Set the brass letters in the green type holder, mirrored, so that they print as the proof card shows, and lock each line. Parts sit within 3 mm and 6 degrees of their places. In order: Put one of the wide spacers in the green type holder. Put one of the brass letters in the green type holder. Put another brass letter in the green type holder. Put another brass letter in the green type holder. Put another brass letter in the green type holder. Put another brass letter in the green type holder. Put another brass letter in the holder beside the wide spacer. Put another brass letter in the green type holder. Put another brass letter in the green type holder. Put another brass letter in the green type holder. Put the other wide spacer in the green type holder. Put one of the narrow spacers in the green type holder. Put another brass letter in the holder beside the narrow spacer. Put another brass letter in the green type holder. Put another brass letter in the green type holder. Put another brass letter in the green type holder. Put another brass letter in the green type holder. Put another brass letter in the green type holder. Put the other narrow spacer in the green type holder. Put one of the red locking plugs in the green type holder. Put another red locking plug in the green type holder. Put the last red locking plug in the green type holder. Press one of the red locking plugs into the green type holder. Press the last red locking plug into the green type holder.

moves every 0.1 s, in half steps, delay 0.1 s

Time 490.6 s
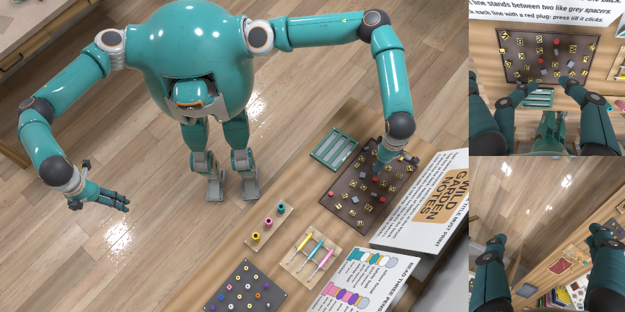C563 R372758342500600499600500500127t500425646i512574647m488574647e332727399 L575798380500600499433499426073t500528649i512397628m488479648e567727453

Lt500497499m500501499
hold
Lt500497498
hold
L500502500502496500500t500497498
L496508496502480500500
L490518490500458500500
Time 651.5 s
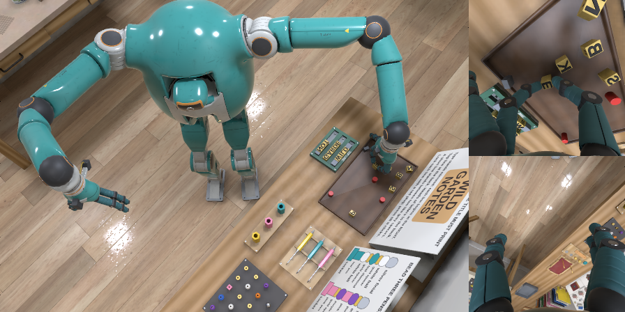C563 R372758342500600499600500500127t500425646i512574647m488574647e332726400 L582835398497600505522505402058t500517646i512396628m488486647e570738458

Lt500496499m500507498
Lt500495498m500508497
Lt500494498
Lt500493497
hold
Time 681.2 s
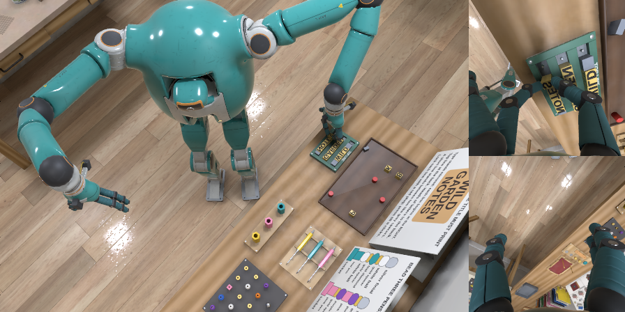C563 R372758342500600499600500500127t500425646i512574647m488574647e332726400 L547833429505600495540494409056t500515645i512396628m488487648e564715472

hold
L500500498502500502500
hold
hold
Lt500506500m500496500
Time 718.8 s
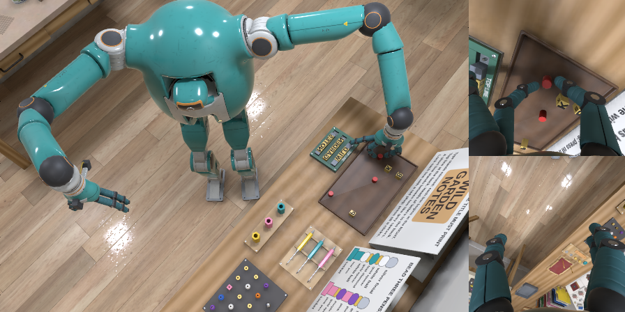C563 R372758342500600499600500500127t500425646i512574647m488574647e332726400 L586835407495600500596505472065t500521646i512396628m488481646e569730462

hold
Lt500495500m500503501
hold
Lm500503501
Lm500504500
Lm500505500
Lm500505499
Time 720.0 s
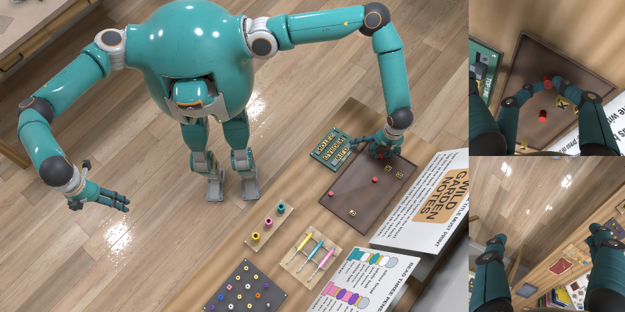C563 R372758342500600499600500500127t500425646i512574647m488574647e332726400 L586835407495600500596505472057t500517646i512396628m488489647e569730462

Lt500494498
L500498500t500493498m500506498
L500488500
L500476500
L498468500
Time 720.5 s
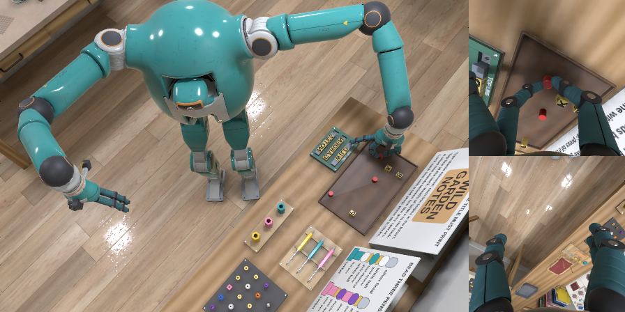C563 R372758342500600499600500500127t500425646i512574647m488574647e332726400 L586833408495600500596505472056t500515645i512396628m488488647e569728463

L488466506500506500500
L451470535500540500500
L411480565500576502500
L403494572500582502500
L419508557500568502500e486468520
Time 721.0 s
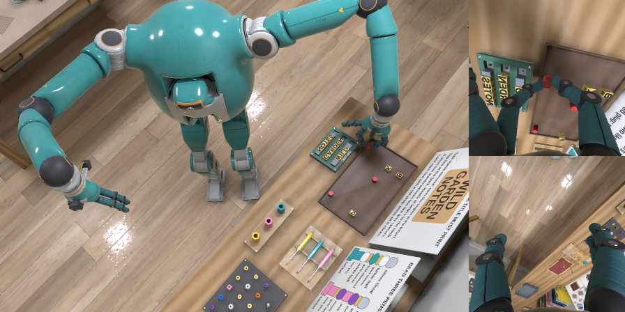C563 R372758342500600499600500500127t500425646i512574647m488574647e332726400 L573826417495600502579505439055t500515645i512396628m488488647e565717467

L454522531500540500500
L484528506
L498522500502500502500
L500508498
L500502500
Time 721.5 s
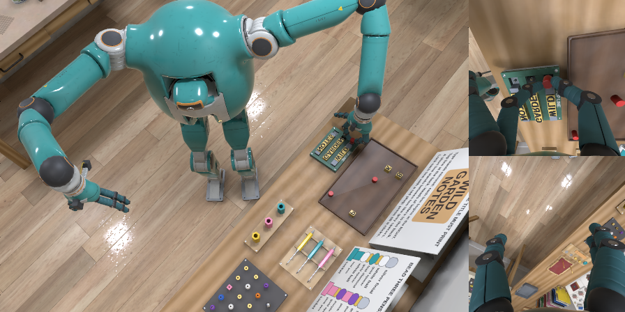C563 R372758342500600499600500500127t500425646i512574647m488574647e332726400 L564831423495600503561505421055t500515645i512396628m488488647e564715468

hold
hold
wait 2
L500500498500500502500
L500502496500502506500
L500506496502502506500
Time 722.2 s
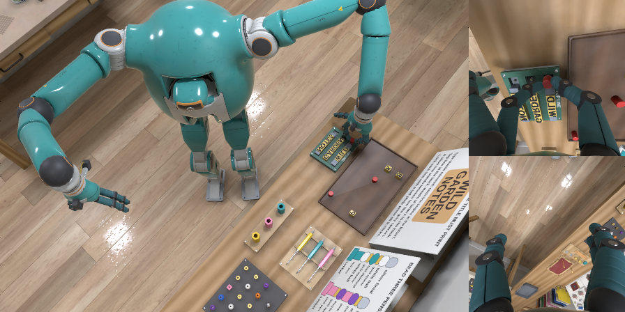C563 R372758342500600499600500500127t500425646i512574647m488574647e332726400 L564832423495600503561506421055t500515645i512396628m488488647e565715468

L500506496
L500506498
L500508500
hold
L500504500
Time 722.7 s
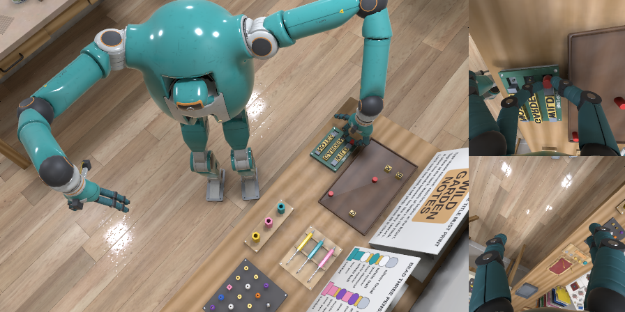C563 R372758342500600499600500500127t500425646i512574647m488574647e332726400 L564833422492600504560508421055t500515645i512396628m488488647e565718467

hold
hold
hold
Lt500505499m500497499
Lt500504499
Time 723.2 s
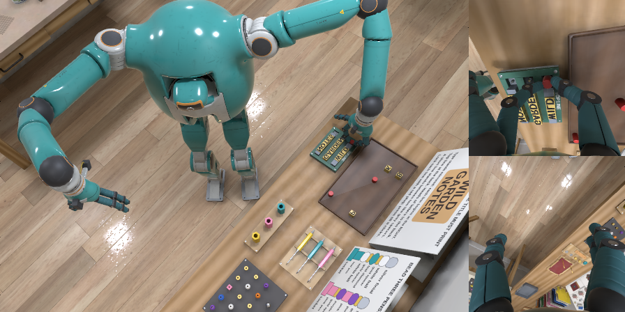C563 R372758342500600499600500500127t500425646i512574647m488574647e332726400 L564834422492600504561508421055t500515645i512396628m488488647e566718467

Lm500497499
Lt500504500m500495500
Lt500502501m500495500
hold
hold
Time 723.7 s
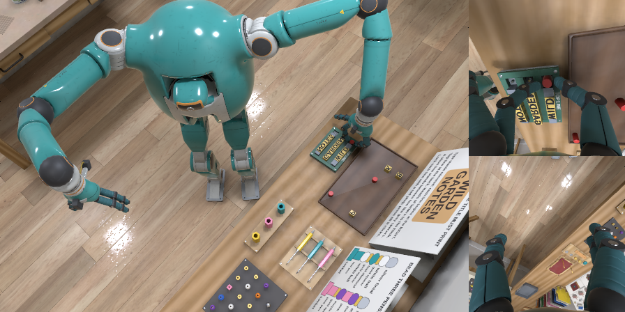C563 R372758342500600499600500500127t500425646i512574647m488574647e332726400 L564834422492600504561508421064t500520644i512396628m488482647e566718467

hold
hold
L500492500
L500484500
L500480498
L502480494500498500500
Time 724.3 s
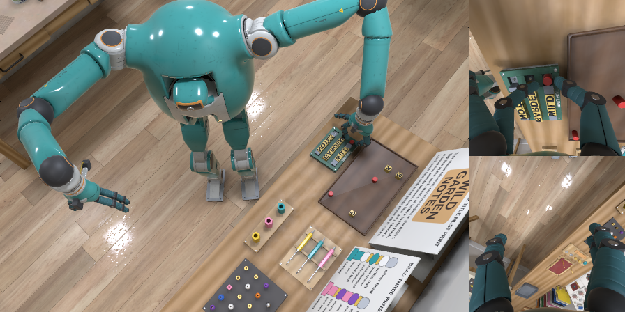C563 R372758342500600499600500500127t500425646i512574647m488574647e332726400 L564831422492600504560508421065t500520645i512396628m488480646e565716468

L512484474500490500500
L521488448500480498500
L535492413500466498500
L544496387500456496500
L544504385500454496500
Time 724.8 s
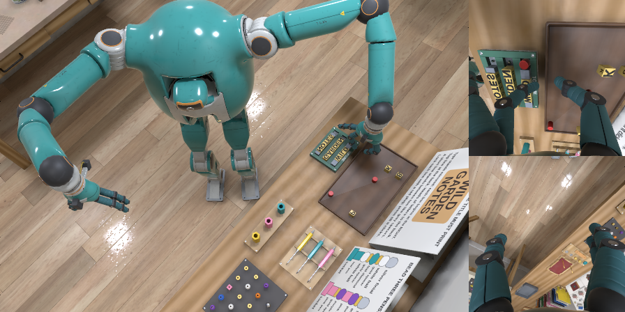C563 R372758342500600499600500500127t500425646i512574647m488574647e332726400 L570828407493600502575507434065t500520645i512396628m488480646e567721465

L540510397500460496500
L531512425500470496500
L519510452498482498500
L510506478498492498500
L502504494
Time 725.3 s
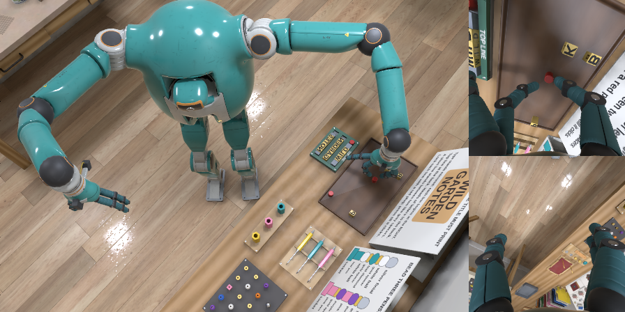C563 R372758342500600499600500500127t500425646i512574647m488574647e332726400 L578830386494600501591506458065t500520645i512396628m488480646e569741452

L500504500
L500502500
hold
hold
L500510500
L500522502
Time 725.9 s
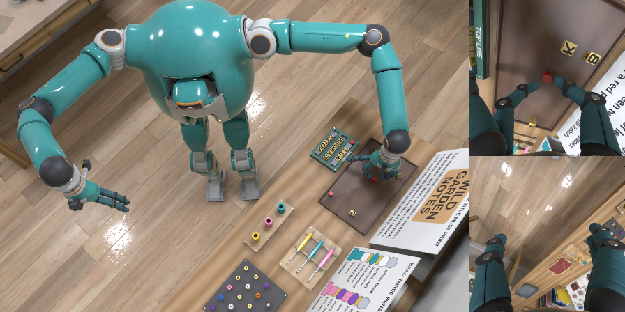C563 R372758342500600499600500500127t500425646i512574647m488574647e332726400 L578831386494600500591505458065t500520645i512396628m488480646e569741452

L500524502
L500518500
L500510500
hold
hold
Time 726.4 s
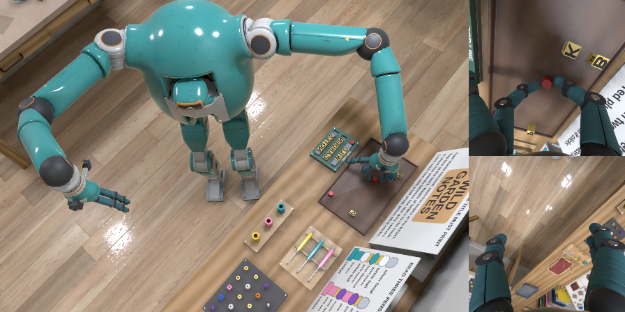C563 R372758342500600499600500500127t500425646i512574647m488574647e332726400 L578835386494600500591505458065t500520645i512396628m488480646e569743451

Lt500495500m500503501
hold
Lm500503501
Lm500504500
Lm500505499
Lm500505499
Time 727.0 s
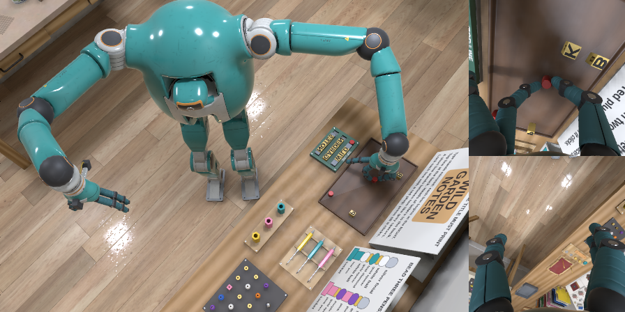C563 R372758342500600499600500500127t500425646i512574647m488574647e332726400 L578835386494600500591505458058t500516645i512396628m488485647e569743452

Lm500505499
hold
Lm500504500
Lt500498500m500504500
Lt500497500m500505500
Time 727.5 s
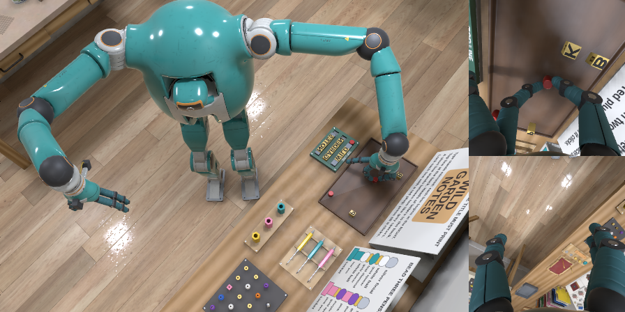C563 R372758342500600499600500500127t500425646i512574647m488574647e332726400 L578835386494600500591505458057t500516646i512396628m488488648e569743452

Lt500496499m500506498
Lt500495499m500507497
Lt500495498
Lt500494497m500507497
hold
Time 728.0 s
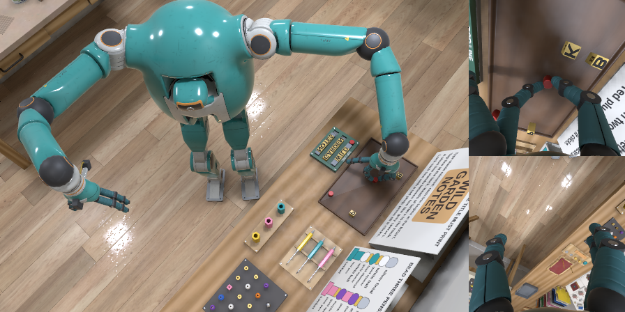C563 R372758342500600499600500500127t500425646i512574647m488574647e332726400 L578835386494600500591505458056t500515645i512396628m488488648e569743452

Lm500508497
Lt500496498
hold
hold
hold
hold
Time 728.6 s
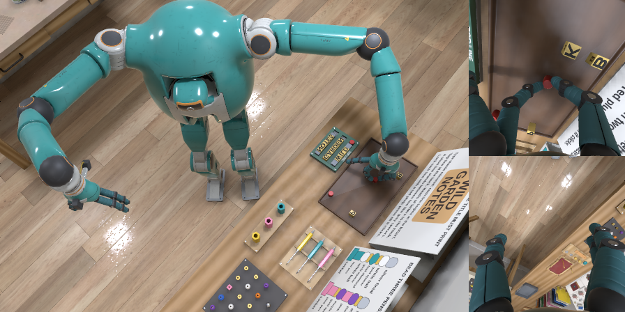C563 R372758342500600499600500500127t500425646i512574647m488574647e332726400 L578835386494600500591505458056t500515645i512396628m488488648e569743452

L500488500
L500476500
L500468502
L496466506
L490474522500506502500
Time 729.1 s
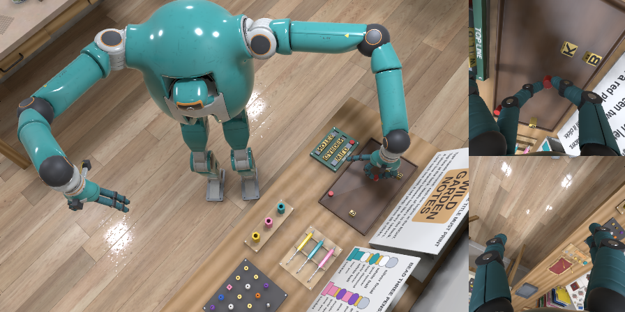C563 R372758342500600499600500500127t500425646i512574647m488574647e332726400 L578829387495600500591505458056t500515645i512396628m488488648e569739453

L479484544500514502500
L467488575500524504500
L456486597500532506500
L450492607502536506500
L450500607502536506500
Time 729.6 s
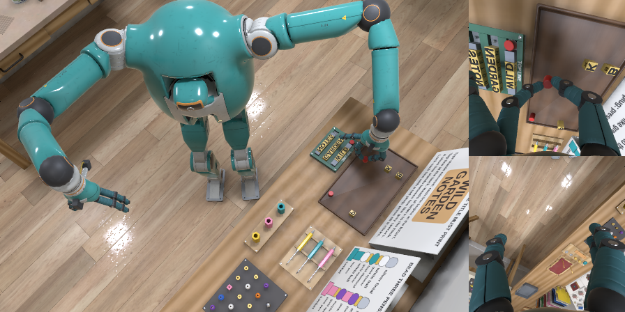C563 R372758342500600499600500500127t500425646i512574647m488574647e332726400 L569825408492600502578508438056t500515645i512396628m488488648e567721465

L454506599502532508500
L459508587502528506500e482460528
L469508563502522504500e488476520
L481508538500514504500
L490518518502506502500
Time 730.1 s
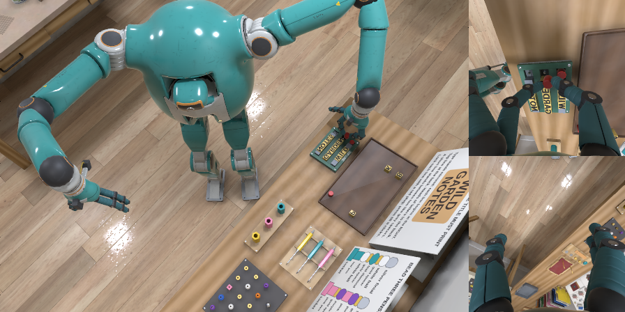C563 R372758342500600499600500500127t500425646i512574647m488574647e332727399 L559828428489599505561511422056t500515645i512396628m488488648e562711470

L496524502
L498522498
hold
L500502500
hold
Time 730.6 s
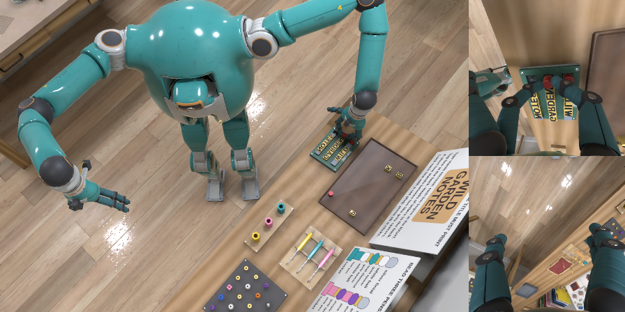C563 R372758342500600499600500500127t500425646i512574647m488574647e332726399 L558832428489599506560512421056t500515645i512396628m488488648e564713469

hold
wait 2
L498502500498500498500
L496502498496500496500
L496502498
L498506498
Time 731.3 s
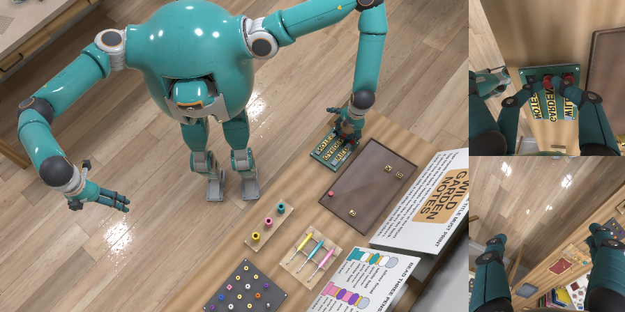C563 R372758342500600499600500500127t500425646i512574647m488574647e332727399 L558832428491599504561509421056t500515645i512396628m488488648e563713469

L500508500
L500508500
L500506500
hold
hold
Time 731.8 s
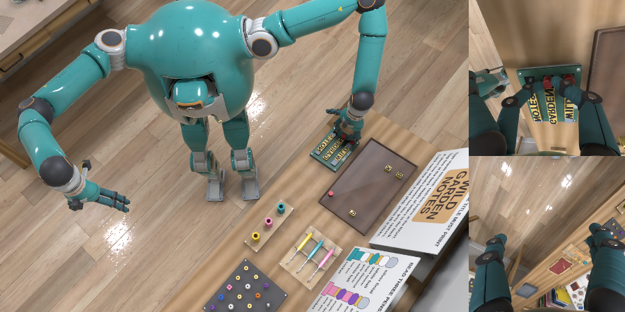C563 R372758342500600499600500500127t500425646i512574647m488574647e332727399 L558834428490599504561509421056t500515645i512396628m488488648e564714468

L500500500
hold
Lt500506500m500497499
hold
Lm500496499
Lt500503500m500495501
Lt500501500m500495501
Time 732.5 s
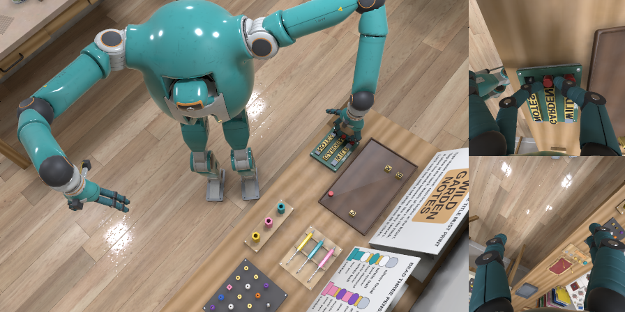C563 R372758342500600499600500500127t500425646i512574647m488574647e332727399 L558834428490599504561509421062t500520644i512396628m488485647e564714468

Lt500500501m500497501
Lt500498501
Lt500497501
Lt500496501
Lt500499500
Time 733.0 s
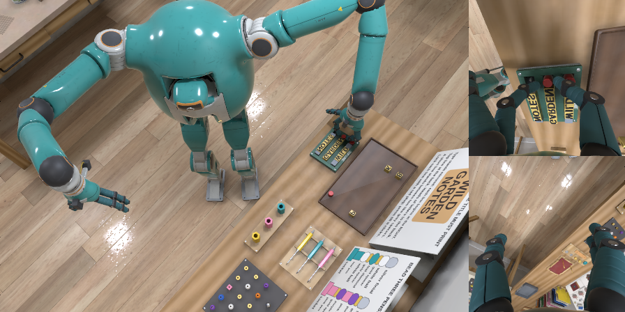C563 R372758342500600499600500500127t500425646i512574647m488574647e332727399 L558834428490599504561509421062t500518645i512396628m488481648e564714468

Lt500502500
hold
Lt500503500m500499499
L500496500
L500490500t500502500
